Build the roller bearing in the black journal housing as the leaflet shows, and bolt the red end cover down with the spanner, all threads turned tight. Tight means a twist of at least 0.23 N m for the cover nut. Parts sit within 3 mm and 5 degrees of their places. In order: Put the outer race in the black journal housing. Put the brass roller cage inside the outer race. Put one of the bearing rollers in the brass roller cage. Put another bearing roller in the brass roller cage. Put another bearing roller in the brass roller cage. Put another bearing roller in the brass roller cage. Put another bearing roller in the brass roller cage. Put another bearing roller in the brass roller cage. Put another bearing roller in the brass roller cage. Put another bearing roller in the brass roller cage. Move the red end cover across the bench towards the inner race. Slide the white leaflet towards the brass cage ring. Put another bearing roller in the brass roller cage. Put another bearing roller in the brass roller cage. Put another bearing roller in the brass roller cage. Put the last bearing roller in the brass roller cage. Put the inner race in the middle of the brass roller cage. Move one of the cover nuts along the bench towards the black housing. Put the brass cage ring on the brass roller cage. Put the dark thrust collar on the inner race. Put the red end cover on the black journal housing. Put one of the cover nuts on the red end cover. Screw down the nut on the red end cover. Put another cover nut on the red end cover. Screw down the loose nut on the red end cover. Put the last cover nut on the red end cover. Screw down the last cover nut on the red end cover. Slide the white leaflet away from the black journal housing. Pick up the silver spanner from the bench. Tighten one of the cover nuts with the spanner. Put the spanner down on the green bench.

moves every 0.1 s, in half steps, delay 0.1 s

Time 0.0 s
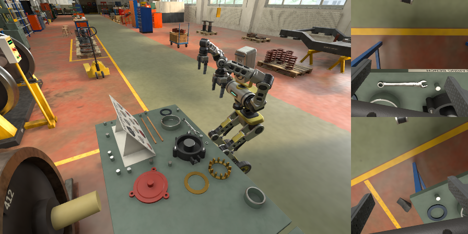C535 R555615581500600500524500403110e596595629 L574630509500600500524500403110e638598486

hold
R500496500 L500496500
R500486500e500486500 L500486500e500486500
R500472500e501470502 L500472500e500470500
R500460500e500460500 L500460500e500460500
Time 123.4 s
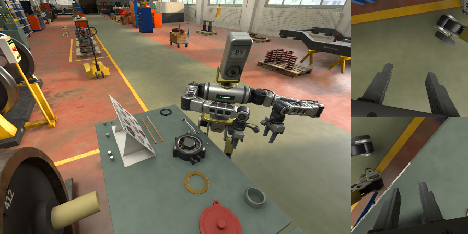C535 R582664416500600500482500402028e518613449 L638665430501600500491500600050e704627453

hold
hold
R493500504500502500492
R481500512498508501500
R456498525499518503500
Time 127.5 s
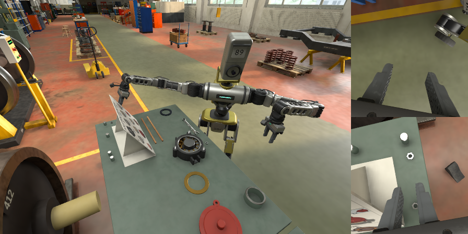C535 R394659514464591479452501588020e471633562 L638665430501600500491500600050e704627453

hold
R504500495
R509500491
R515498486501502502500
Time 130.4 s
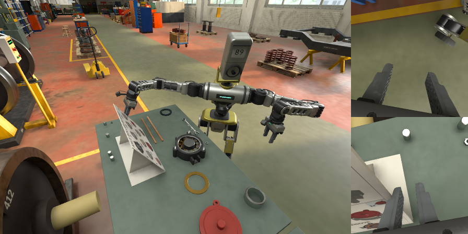C535 R416658477463591480453500588020e465630550 L638665430501600500491500600050e704627453

R520500460
R522500460
R522500460
R520500460
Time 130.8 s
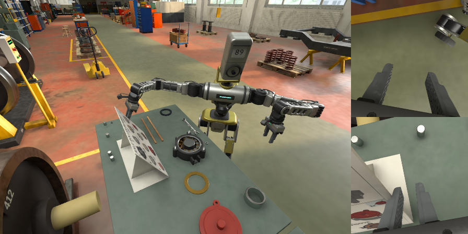C535 R421658469463591480453500588020e463628544 L638665430501600500491500600050e704627453

R521500462
R520500465
R512500476
R506500486
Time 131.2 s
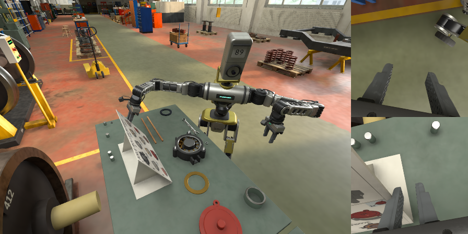C535 R425658461463591480453500588020e461627539 L638665430501600500491500600050e704627453

hold
hold
hold
R503500496
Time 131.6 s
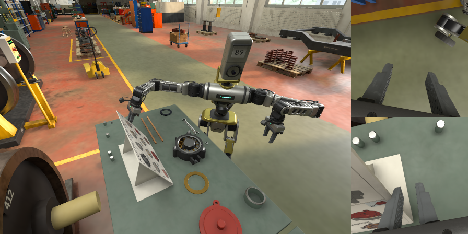C535 R425658460463591480453500588020e461627538 L638665430501600500491500600050e704627453

R507500487
R514500475498500501500
R518498466
R521498462
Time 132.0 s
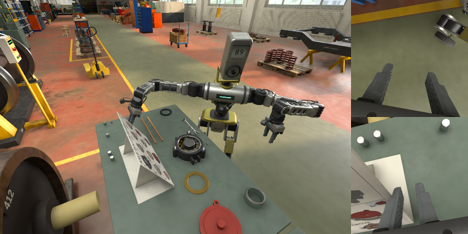C535 R428658455462590479453500588020e460626535 L638665430501600500491500600050e704627453

R521500462
R523500461
R522500460
R522500460
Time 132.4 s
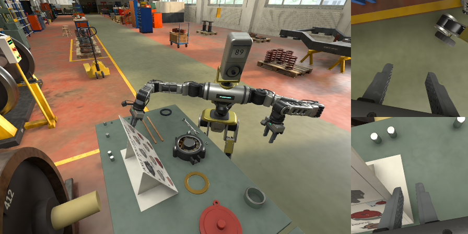C535 R433658446462590480453500588020e459625527 L638665430501600500491500600050e704627453

R522500460
R522500460
R523500461
R521500462e502488465
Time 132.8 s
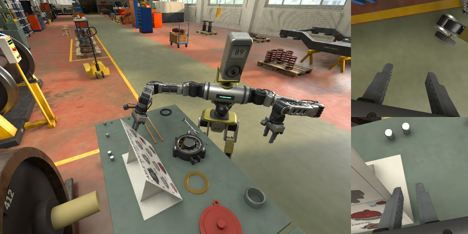C535 R438658437462590480453500588020e459624519 L638665430501600500491500600050e704627453

R520500465
R514498475499500498500
R507500487
R500500500
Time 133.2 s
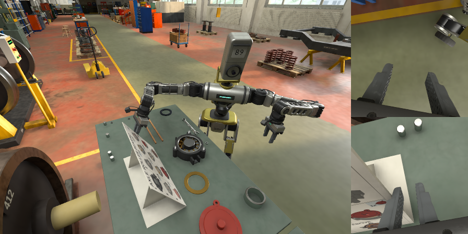C535 R441657432463591479453501588020e460623514 L638665430501600500491500600050e704627453

R494500510
R487500522
R482500531
R487500527
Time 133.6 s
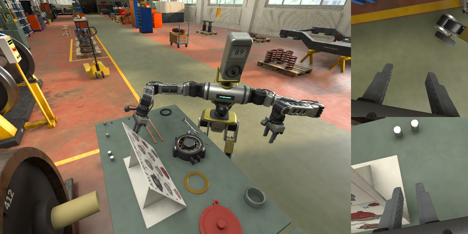C535 R439658436463591479453501588020e459623518 L638665430501600500491500600050e704627453

R494500514
R498500505
R498500501
hold
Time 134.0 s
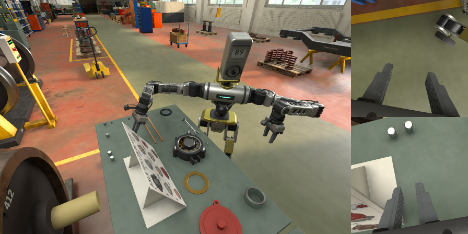C535 R438657438463591479453501588020e459624520 L638665430501600500491500600050e704627453

hold
R495506503501500502520 L496500493500500500540
R485514506499500503500 L488502481499498503540
R461532511498500505500 L473504456498496505540
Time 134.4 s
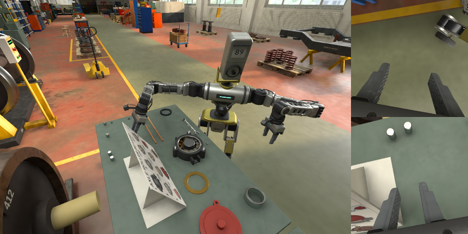C535 R436659439462590479453501588040e459624521 L637665428500600500490500600089e703627452

R437548517496498506500 L457506430497494508514
R421560518496498509500 L444508408497492511500
R417560513496498509500 L435510396495490512500
R419546487496498509500 L433510391496490513500
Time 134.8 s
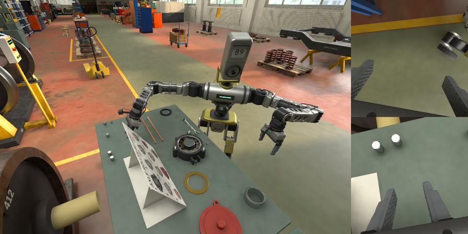C535 R420671442457587476452500588040e459627525 L626667409493600497484501599103e693630440

R426528457 L432510389496490513500
R436512432499498503500 L434510388496490513500e429502449
R443502424 L434510388496490513500
R457498439 L434508388496490513500
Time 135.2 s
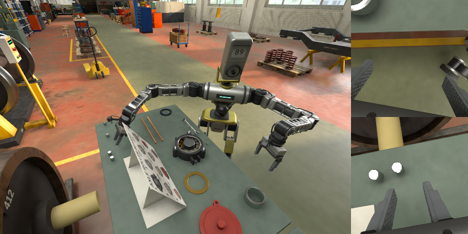C535 R405675430455586475451500587040e460627509 L611669385483598495477501597103e678631429

R475498459 L433510391496490513500
R489498479 L434508392496490513500
L437506395496490513500
L450504416497492511500
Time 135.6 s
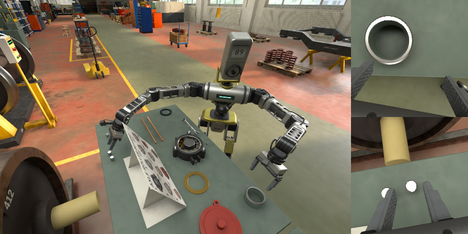C535 R402675424455586475451500587040e462627501 L597671361474596492469500595103e656631421

L464504442496494506500
L481502467496496505500
L493500486
hold
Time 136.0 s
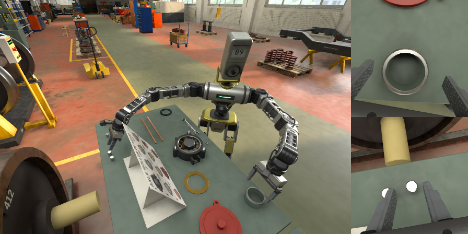C535 R402675424455586475451500587040e462627501 L592672353471595490467500594103e646630419

L499498498
hold
hold
R494504496
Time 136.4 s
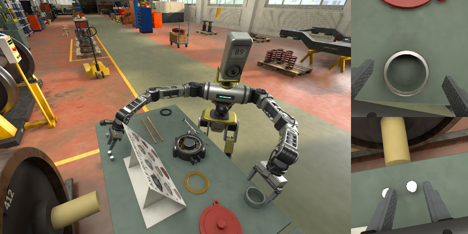C535 R402675424455586475451500587040e462627501 L592672353471595490467500594103e645630419

R487510493
R482524491
R479534490
R486540494
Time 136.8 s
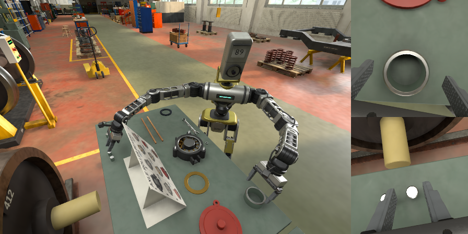C535 R398679423455586475451500587040e464629496 L592672353471595489467500594103e645630419

R495538498
R500526500
R500514500
hold
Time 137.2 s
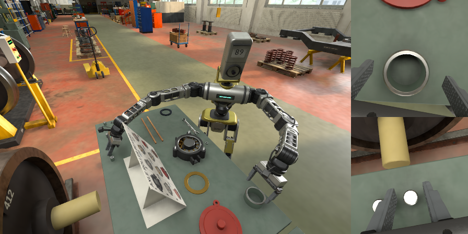C535 R397685422455586475451500587040e464632494 L592672353471595489467500594103e645630419

R500502500499500498478
R500500500
hold
hold
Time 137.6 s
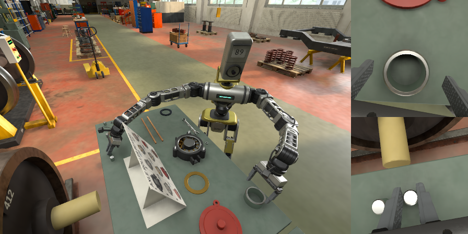C535 R397686422456586475451500587021e464632494 L592672353471595489467500594103e645630419

R500498500
R500490500
R500476500
R500448500
R501420502
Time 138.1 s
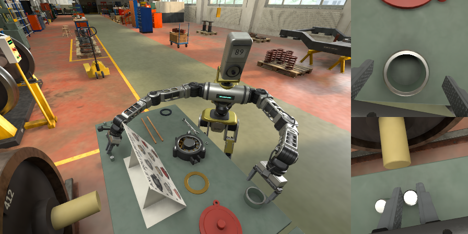C535 R397680422456586475451500587021e464630495 L592672353471595490467500594103e645630419

R502408504
R504414512e497462517
R509442536
R519470560
